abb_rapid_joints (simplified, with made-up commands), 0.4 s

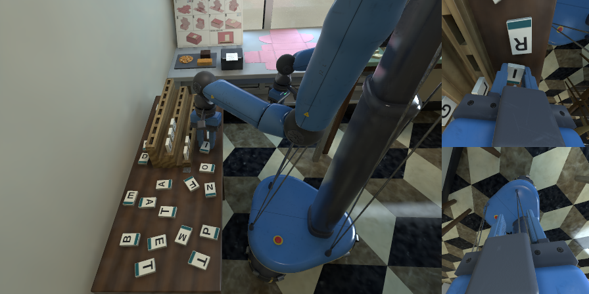R joints -6 -40 114 0 -70 35, 186 -205 804, 7 1 -100, -48 -87 -4, 44. L joints -25 0 97 -10 -100 -69, 410 102 872, 2 17 -98, -100 4 -1, 31. Torso joints 787. Base. Camera 193 660 1489, 19 -65 -73, -97 -23 -5
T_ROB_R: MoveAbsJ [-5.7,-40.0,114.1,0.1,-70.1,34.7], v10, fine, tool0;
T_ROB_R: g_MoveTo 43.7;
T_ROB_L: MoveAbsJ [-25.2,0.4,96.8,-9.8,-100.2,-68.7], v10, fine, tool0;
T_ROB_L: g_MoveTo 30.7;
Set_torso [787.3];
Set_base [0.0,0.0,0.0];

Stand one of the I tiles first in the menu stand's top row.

T_ROB_R: MoveAbsJ [-5.8,-40.0,114.1,0.1,-70.0,34.8], v10, fine, tool0;
T_ROB_L: MoveAbsJ [-25.5,-3.9,114.0,-14.6,-100.5,-46.7], v200, fine, tool0;
T_ROB_L: g_MoveTo 15.7;
Set_base [0.0,-0.2,0.0];
